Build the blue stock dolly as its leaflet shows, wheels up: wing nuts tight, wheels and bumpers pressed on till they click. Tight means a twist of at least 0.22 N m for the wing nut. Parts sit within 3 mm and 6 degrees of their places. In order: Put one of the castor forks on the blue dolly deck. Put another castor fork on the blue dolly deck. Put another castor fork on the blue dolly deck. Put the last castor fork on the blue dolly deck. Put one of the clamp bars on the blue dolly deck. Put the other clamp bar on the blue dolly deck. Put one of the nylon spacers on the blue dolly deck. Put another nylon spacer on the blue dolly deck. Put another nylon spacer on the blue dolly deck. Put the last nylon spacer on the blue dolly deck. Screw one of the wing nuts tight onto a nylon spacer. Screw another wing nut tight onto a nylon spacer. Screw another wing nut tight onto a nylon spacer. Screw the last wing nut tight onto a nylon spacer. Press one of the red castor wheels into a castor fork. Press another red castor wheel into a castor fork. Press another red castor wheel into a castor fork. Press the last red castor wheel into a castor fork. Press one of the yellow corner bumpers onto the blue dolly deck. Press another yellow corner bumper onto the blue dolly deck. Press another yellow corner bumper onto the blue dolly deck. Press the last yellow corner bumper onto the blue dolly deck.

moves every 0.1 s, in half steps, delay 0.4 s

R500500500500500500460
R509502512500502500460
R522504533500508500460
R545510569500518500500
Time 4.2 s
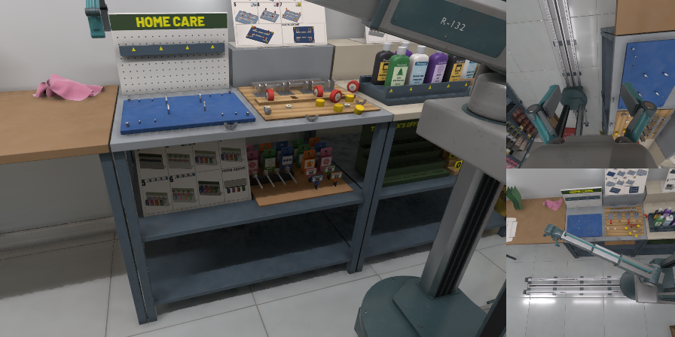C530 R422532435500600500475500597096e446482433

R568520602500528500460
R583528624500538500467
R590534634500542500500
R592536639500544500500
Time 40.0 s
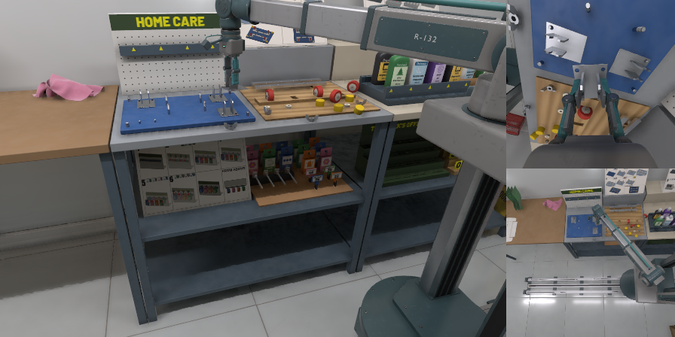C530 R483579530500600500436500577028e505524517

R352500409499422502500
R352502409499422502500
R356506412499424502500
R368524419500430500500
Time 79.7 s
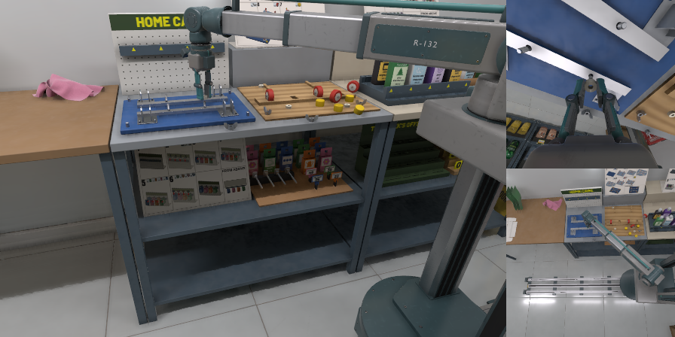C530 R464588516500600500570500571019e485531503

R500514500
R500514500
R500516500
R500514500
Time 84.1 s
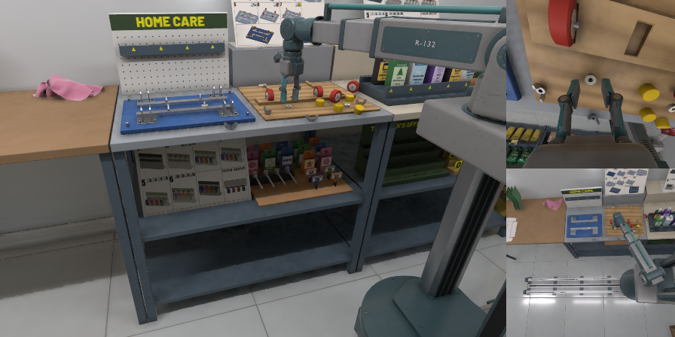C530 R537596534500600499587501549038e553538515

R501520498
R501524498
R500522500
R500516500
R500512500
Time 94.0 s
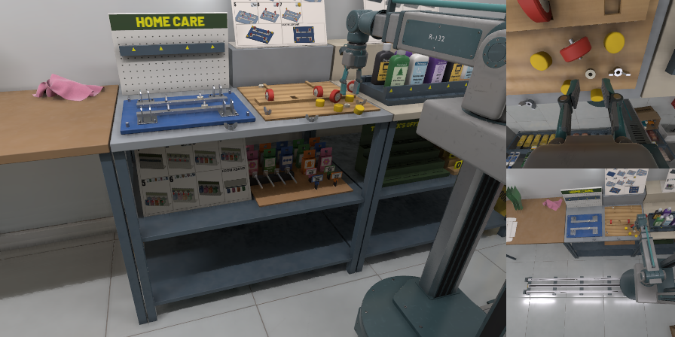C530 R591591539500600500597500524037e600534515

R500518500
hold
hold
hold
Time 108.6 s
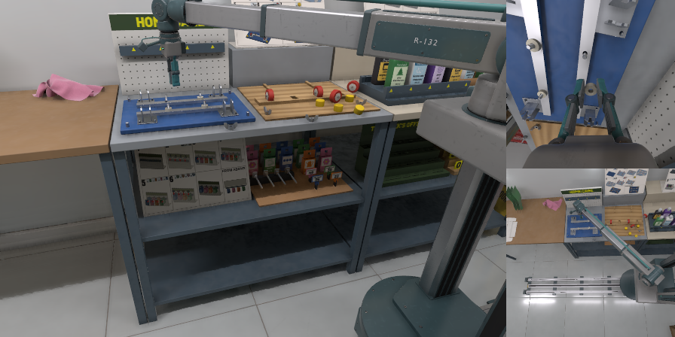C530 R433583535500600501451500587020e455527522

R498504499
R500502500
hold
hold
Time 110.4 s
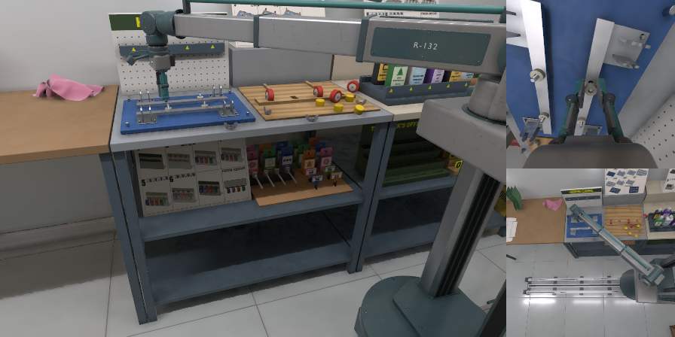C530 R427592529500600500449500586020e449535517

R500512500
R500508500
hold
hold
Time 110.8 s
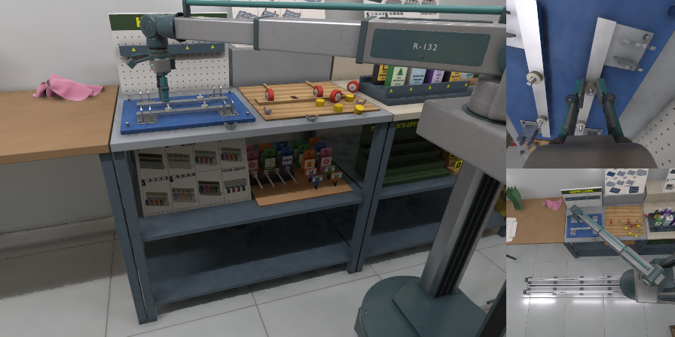C530 R427595529500600500449500586020e449537517

R500504500500500500515
hold
hold
hold
hold
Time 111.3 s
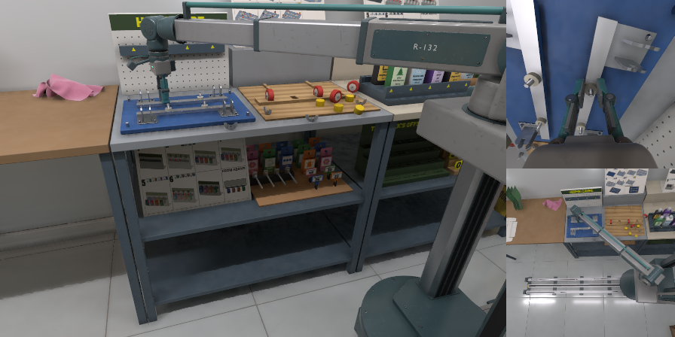C530 R427596529500600500449500586020e449538517

hold
hold
hold
R501476498
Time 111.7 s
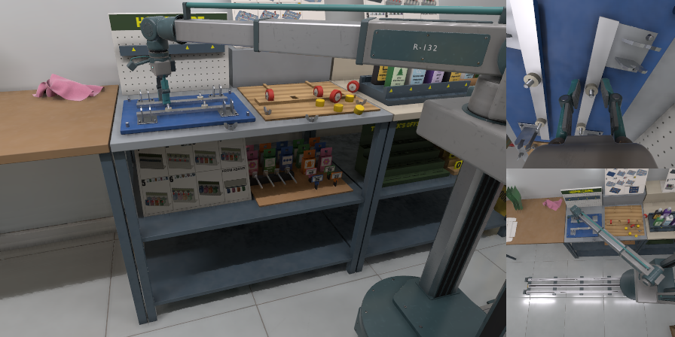C530 R427596529500600500449500586036e449539517

R508454493
R537432473500506500500
R571428449500514500494
R602444428500520500500
R621466414500524500500
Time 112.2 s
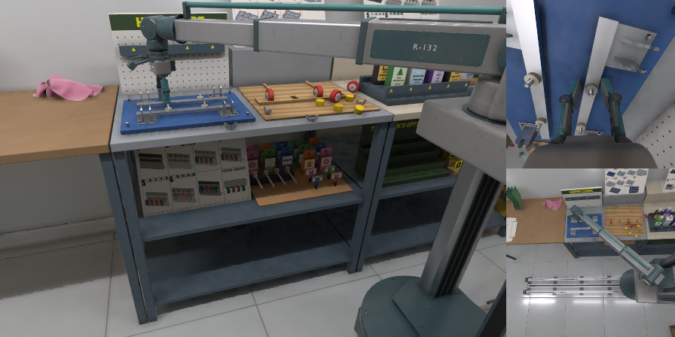C530 R427595529500600500449500586036e449538517

R630486409498524499500
R633496406498524499500
R633500406498524499500
R633502406500526500500
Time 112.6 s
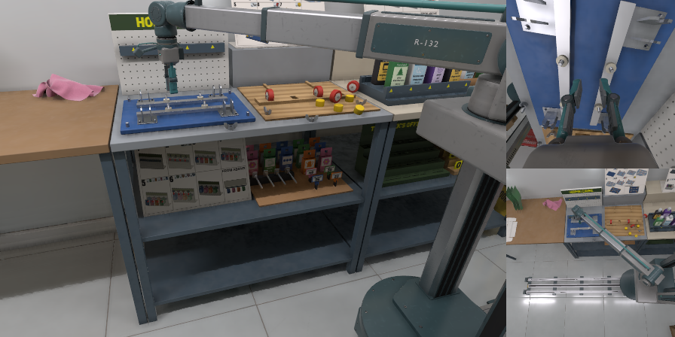C530 R439584521499600500456499590030e458528510

R633506406500526500500
R630514409500524500500
R614532419498522499500
R593550433498520499500
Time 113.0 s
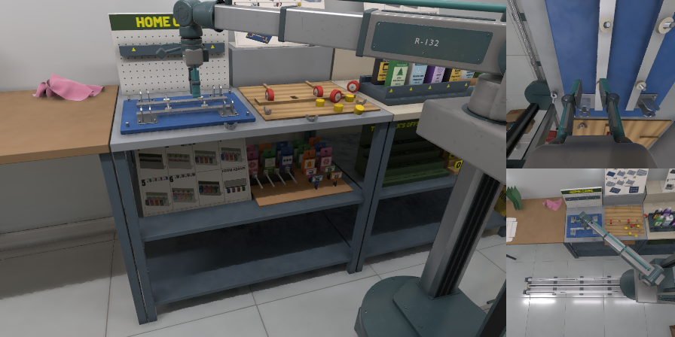C530 R461583505500600500469500595030e480527496

R559556457
R530550478501508498500
R511536493
R503522500
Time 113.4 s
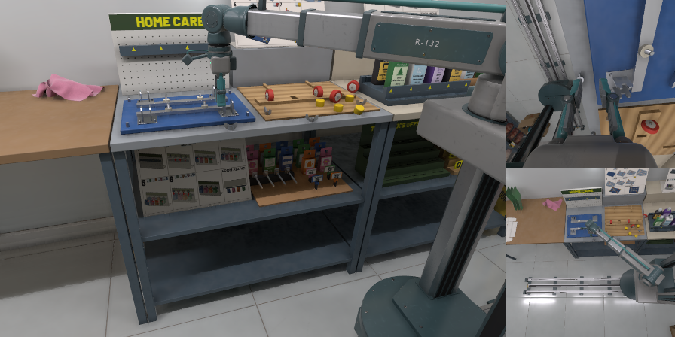C530 R481586491499600500483500599030e502529481

R500510500
hold
R500502500
hold
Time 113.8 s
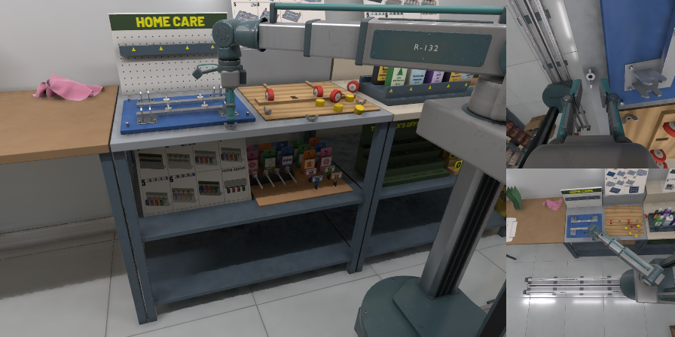C530 R487594487500600501488500599030e509536475

hold
R500518500500496500500
R500534500500494500500
R500544500
R500542500
R500530500
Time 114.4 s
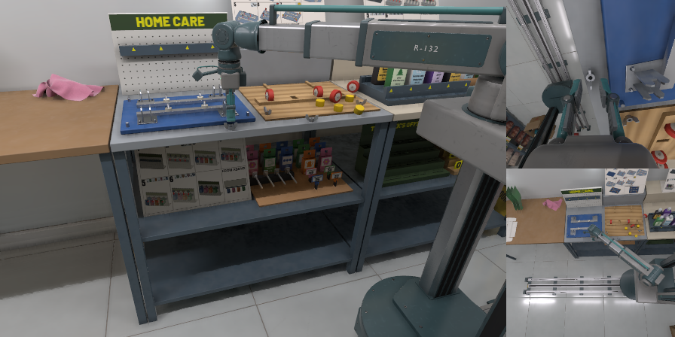C530 R487595487500600501488499599030e509537475

R500520500
hold
hold
hold
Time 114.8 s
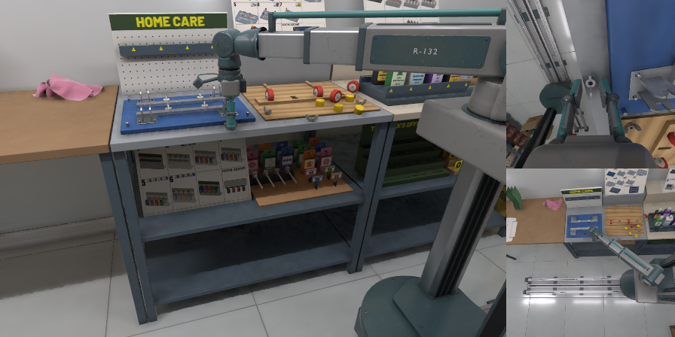C530 R487601487500600501485499599030e509542475

R500500500500500500470
hold
hold
hold
hold
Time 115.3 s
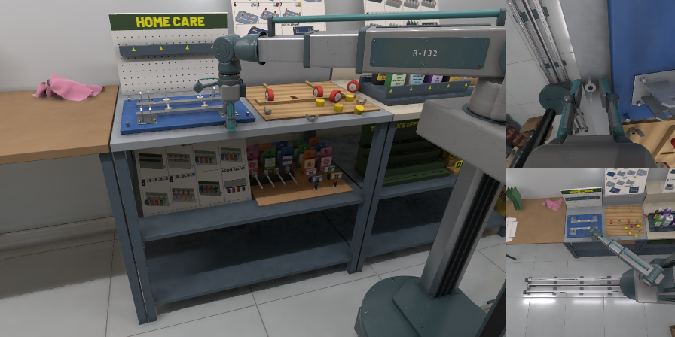C530 R487603487500600501485499599030e509545475

hold
hold
hold
R500480500500498500500
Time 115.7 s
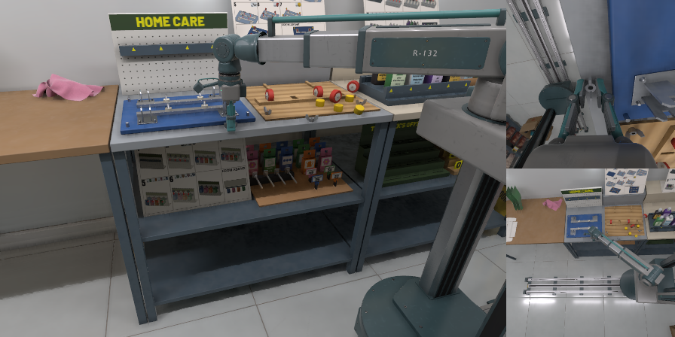C530 R487603487500600501485499599017e509545475

R499456502500494500500
R491420511500480500500
R480396525498464499500
R458398553498452499500
R436418582498444499500
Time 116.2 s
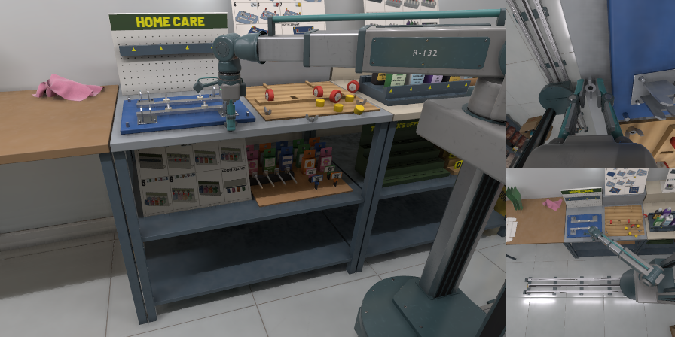C530 R487602487500600501485499599017e509544475

R417452603500440500500
R409480612500440500500
R416502607500446500500
R428516591500454500500
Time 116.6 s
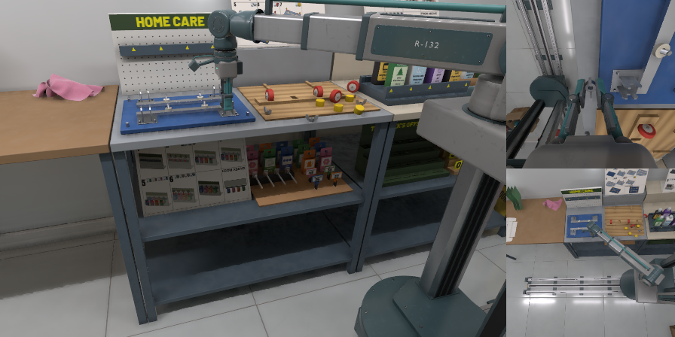C530 R483586492500600500465500594017e506532479

R451526563502470501500
R473530535502484501500
R489526514
R496518505
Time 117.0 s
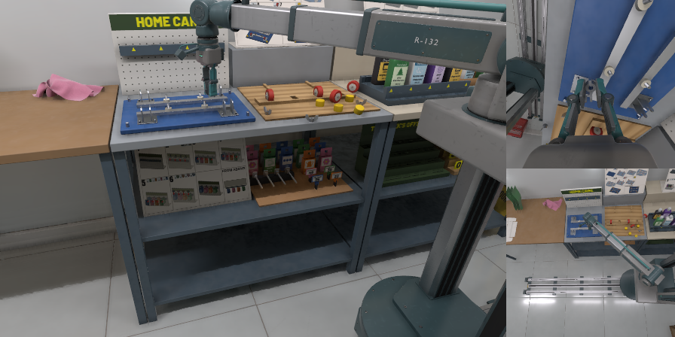C530 R469583510501600500436501577017e492527495

hold
R500504500
hold
hold
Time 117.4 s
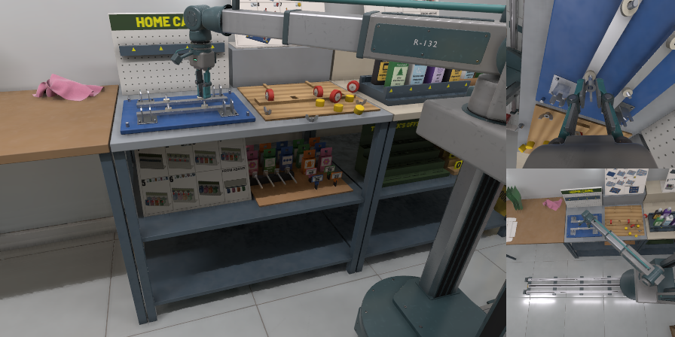C530 R464587516500600500429500570017e485530503

R500502500
R503506500
R503510500
R503514500
R500514500
R500514500
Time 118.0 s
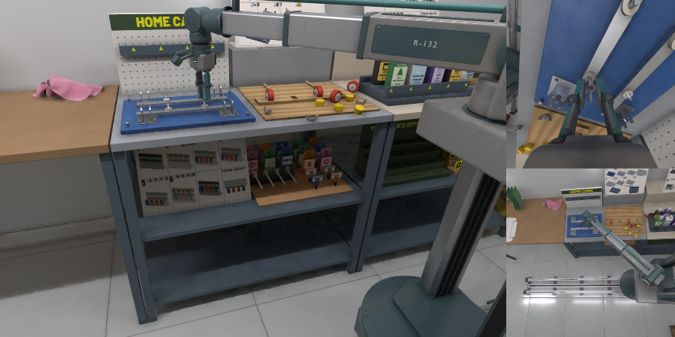C530 R464588516500600500429500570017e485532503

R500516500
R500520500
R500500500
hold
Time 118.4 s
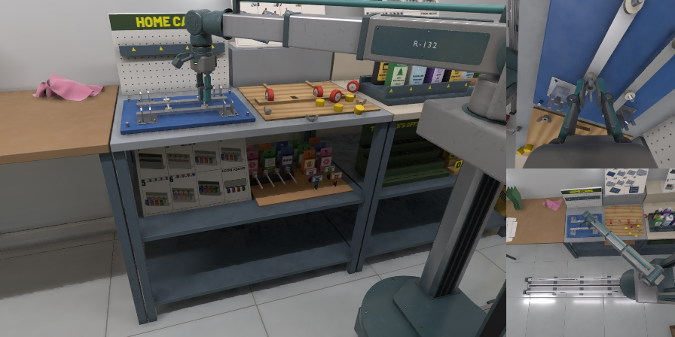C530 R464590516500600500429500570017e485533503

hold
hold
hold
hold
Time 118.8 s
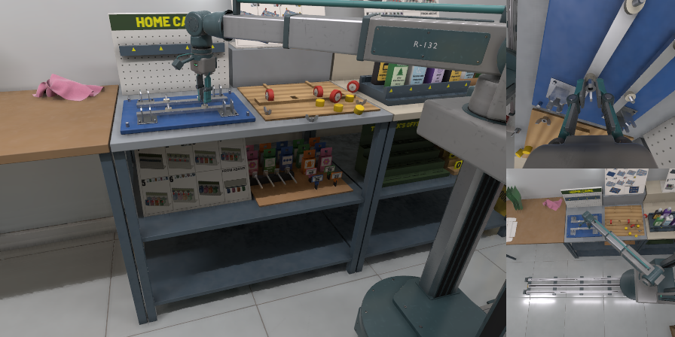C530 R464591516500600500429500570017e486534503

R500500500
hold
R499498502
R500496500
R500494500
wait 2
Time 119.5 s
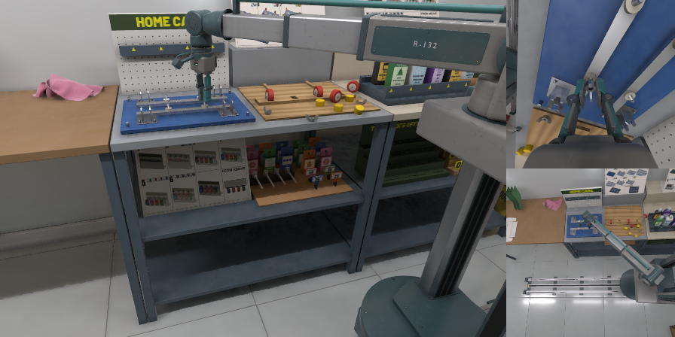C530 R464590516500600500429500570017e485533503

hold
hold
R500504500
R502508501
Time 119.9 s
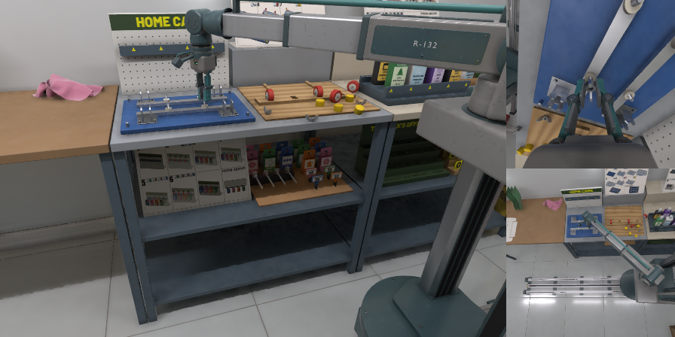C530 R464589516500600500429500570017e485533503

R502512501
R500514500
R500514500
R500500500
R500500500
hold
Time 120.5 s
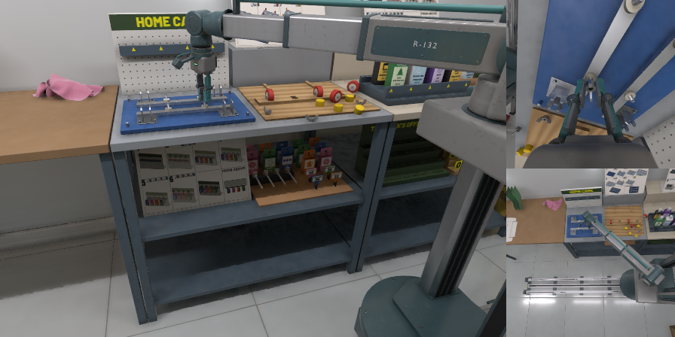C530 R464590516500600500429500570017e486533503

hold
hold
hold
hold
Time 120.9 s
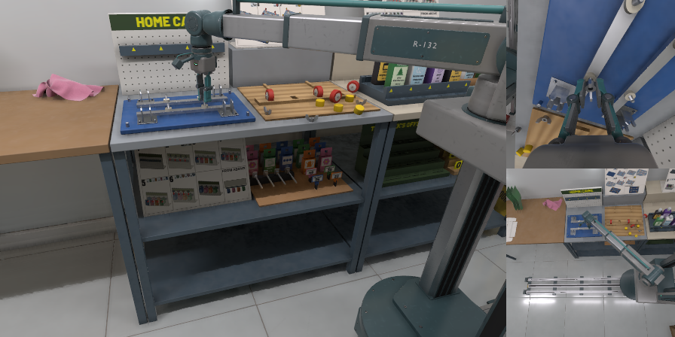C530 R464590516500600500429500570017e486533503

hold
hold
R500496500
R500494500
R500494500
R500496500
hold
R500498500
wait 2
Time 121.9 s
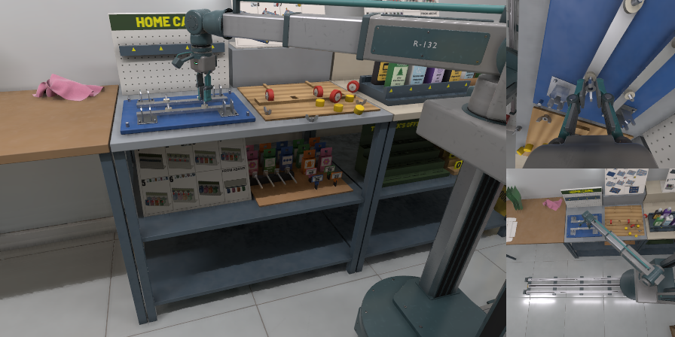C530 R464590516500600500429500570017e485533503

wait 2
R497502498
R498504496
R498508496
R498510499
R500512500
R500516500
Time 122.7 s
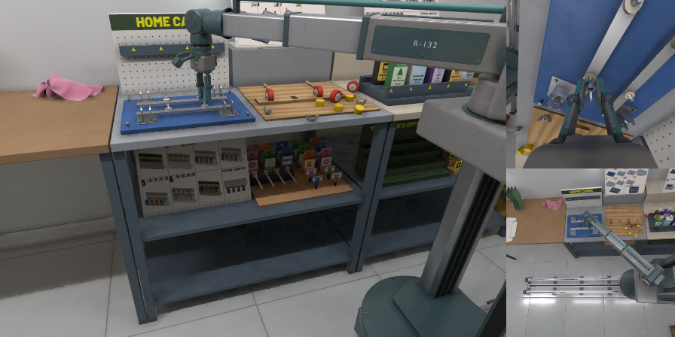C530 R464589516500600500429500570017e485533503

R500518500
R500514500499498502500
R500514500
R500516500
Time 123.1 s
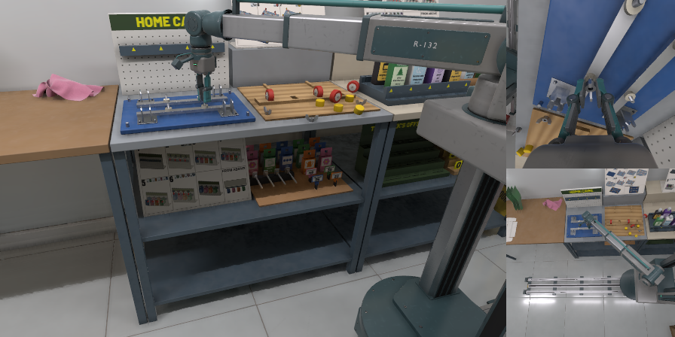C530 R464591516500600500429500570017e485534503

R500500500500500500500
hold
hold
hold
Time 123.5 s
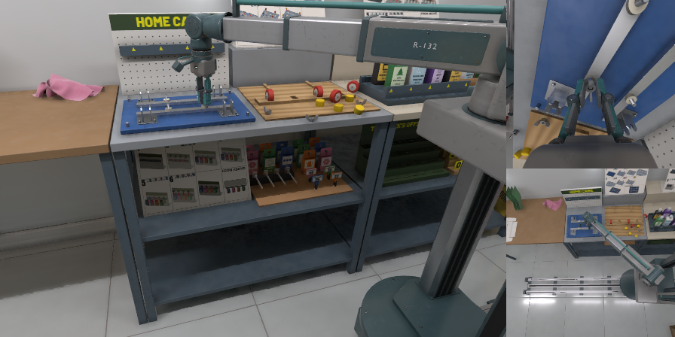C530 R464592516500600500429500570017e485535503

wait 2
R500502500498550499500
R498504499498600499500
R498504499498638499500
R498504499500650500500
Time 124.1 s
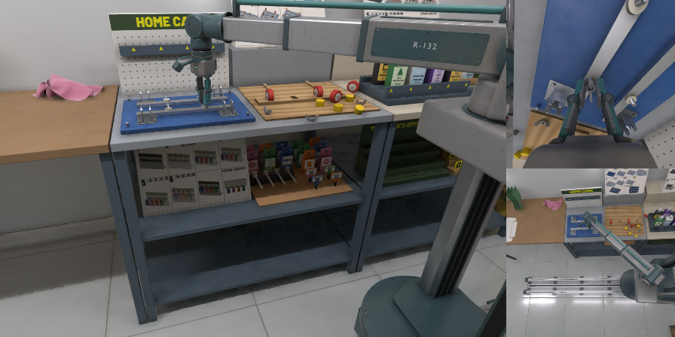C530 R464592516500600500429500570017e486535503

R498504499500654500500
R500504500500648500500
R500504500498608499500
hold
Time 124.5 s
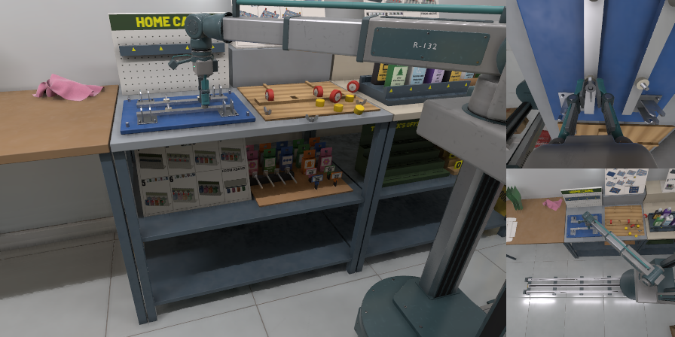C530 R464592516500600500475500597017e485535503

hold
R498504499500506500500
hold
hold
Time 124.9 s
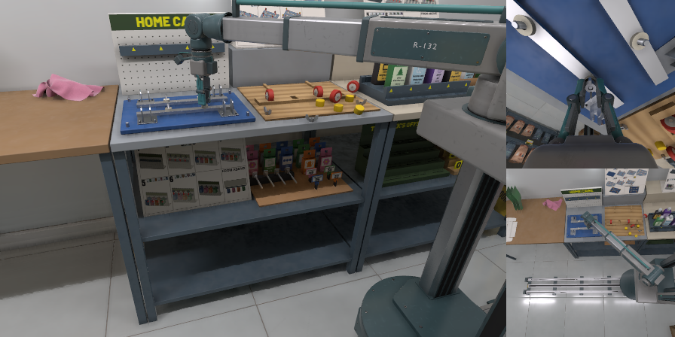C530 R464592516500600500547500588017e485535503

hold
R500500500
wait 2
R500500500500500500500
R500500500500500500515
R500500500500500500513
hold
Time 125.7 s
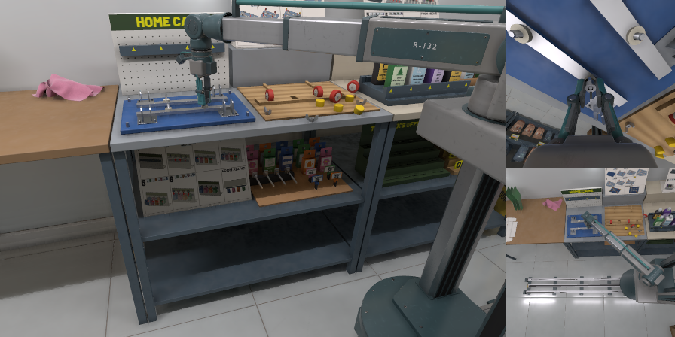C530 R464592516500600500552500585017e485535503

hold
hold
hold
R500492500
R498474499
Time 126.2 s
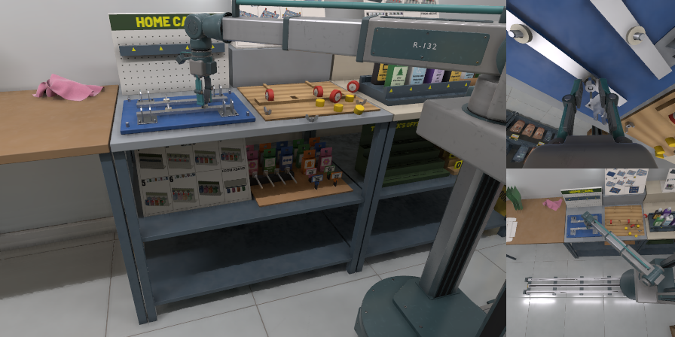C530 R464592516500600500552500585032e485535503

R497462495500500500470
R490468484
R483484474
R479496466
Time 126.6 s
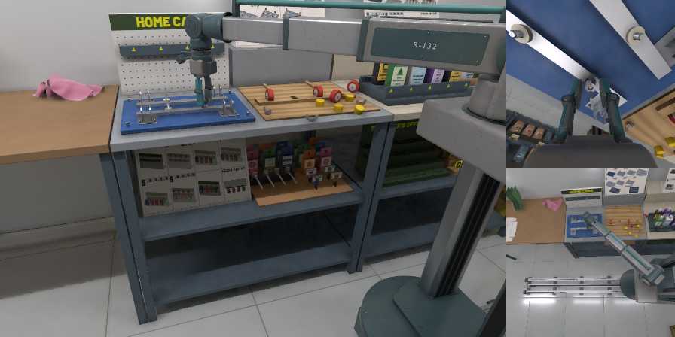C530 R464592516500600500552500585030e485535503

R474502459
R477512464
R491520488
R498518499
